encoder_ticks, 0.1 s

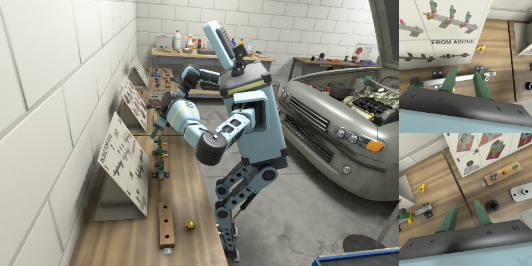R joints 116 25 -80 124 -112 101 93, 452 -63 196, 50 1 -87, 2 -100 0, 40. L joints 100 68 -63 127 -103 84 56, 475 282 182, 43 -14 -89, -7 -99 12, 39. Torso joints 430. Base. Camera 224 1304 729, 3 -89 -45, -99 -8 8
3368,2337,1138,3462,769,3200,3110,40,3184,2819,1330,3498,872,2998,2681,39,430,0,0,2048

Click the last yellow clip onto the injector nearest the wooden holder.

3368,2337,1138,3462,769,3200,3110,40,3170,2731,1321,3425,854,3041,2905,39,430,0,0,2048
